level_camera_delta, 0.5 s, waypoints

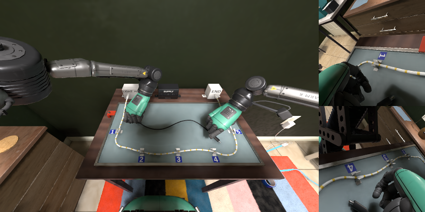R 233 401 221, 0 100 1, -85 1 -53, 14, tips 17 26 106, 17 68 108, 6 43 74, -10 40 66, -21 39 60. L -107 399 298, -1 100 -1, 63 1 77, 14, tips 17 -26 107, 17 -67 108, 7 -43 74, -10 -40 66, -21 -39 59. Base. Head 0 35. Camera 429, 0 72 69, 100 0 0

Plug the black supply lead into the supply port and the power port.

R504535501499499500499t500500500i500500500m500501500r500500500l500500500 L502535502500500500499t500500500i500500500m500500500r500500500l500500500 B500500500
